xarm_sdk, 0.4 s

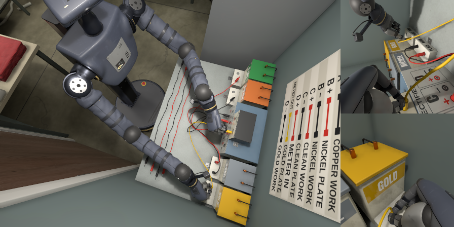R 786 -337 74, 49 34 -81, 59 -81 1, 0, tips 18 39 125, 16 54 126, 6 44 68, -10 40 60, -21 40 54. L 710 -59 187, 81 15 -56, -18 98 -1, 0, tips 16 -42 123, 17 -49 125, 6 -44 67, -10 -40 60, -21 -40 54. Base. Camera 574 -275 975, -17 20 -97, 88 48 -5
right.set_servo_cartesian([786.5, -337.3, 74.1, 178.9, -36.3, 36.4])
right.set_gripper_position(0)
right.move_thumb(17.6, 39.2, 124.6)
right.move_index(16.2, 53.9, 125.6)
right.move_middle(6.3, 43.5, 67.9)
right.move_ring(-9.6, 40.1, 59.7)
right.move_little(-21.2, 39.8, 54.4)
left.set_servo_cartesian([710.0, -58.7, 186.8, -179.5, 55.6, -169.1])
left.set_gripper_position(0)
left.move_thumb(15.8, -41.6, 123.3)
left.move_index(17.0, -49.0, 124.7)
left.move_middle(6.3, -43.6, 67.5)
left.move_ring(-9.6, -40.4, 59.7)
left.move_little(-21.1, -39.9, 54.1)
base.move(0.0, 0.0, 0.0)

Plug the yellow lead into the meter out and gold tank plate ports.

right.set_servo_cartesian([788.1, -335.4, 48.2, 180.3, -34.9, 35.7])
right.move_thumb(16.0, 47.3, 121.7)
right.move_index(17.4, 45.4, 122.5)
right.move_middle(6.3, 43.5, 65.6)
right.move_ring(-10.6, 41.8, 58.9)
right.move_little(-21.2, 40.8, 52.4)
left.set_servo_cartesian([719.0, -53.3, 183.7, -179.9, 55.6, -169.0])
left.move_thumb(17.4, -61.4, 115.3)
left.move_index(20.6, -30.2, 114.9)
left.move_middle(6.3, -44.2, 63.5)
left.move_ring(-10.0, -41.5, 57.0)
left.move_little(-21.1, -40.9, 52.1)
base.move(0.1, 0.0, 0.0)
